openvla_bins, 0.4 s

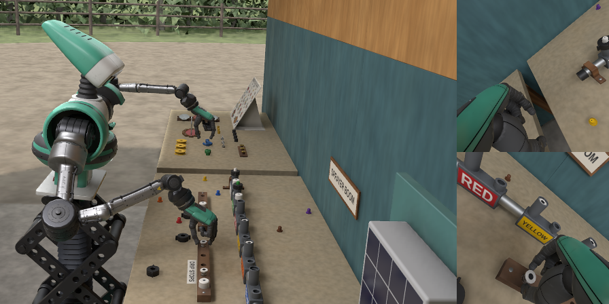R -77 277 1686, -4 96 28, 100 4 3, 13, tips 15 27 124, 15 66 126, 7 43 74, -10 40 66, -22 39 60. L -102 -70 2375, -4 96 28, -100 -2 -5, 23, tips 15 -20 124, 15 -73 125, 7 -43 74, -10 -40 66, -21 -39 60. Base. Camera 1632, 4 -96 -28

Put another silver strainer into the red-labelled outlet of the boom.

128 130 128 128 128 128 9 128 131 128 128 124 128 128 128 128 128 128 128 128 128 128 128 128 128 128 128 128 61 128 128 128 128 128 128 128 128 128 128 128 128 128 128 128 128 128 128
